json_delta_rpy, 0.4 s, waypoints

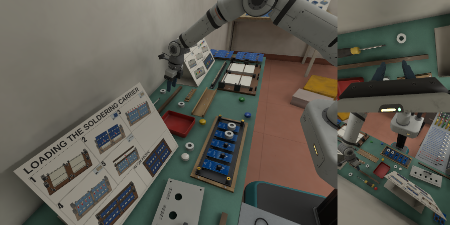R 755 -198 877, 22 -4 -97, -19 -98 0, 46. Base. Camera 451 613 1370, 30 -73 -61, -94 -33 -6

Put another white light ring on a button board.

{"arm": {"position": {"x": 72.9, "y": -51.4, "z": -9.4}, "rotation": {"roll": -0.8, "pitch": -3.1, "yaw": -0.9}}}
